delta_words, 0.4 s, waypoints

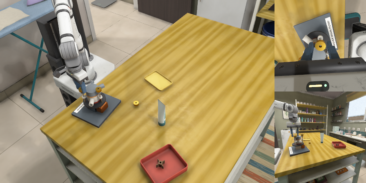R -336 854 912, 0 100 -1, -71 1 71, 37. Camera 1025, -5 70 71, 100 7 0

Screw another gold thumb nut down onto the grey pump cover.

R right 0 ccw 46 close 37
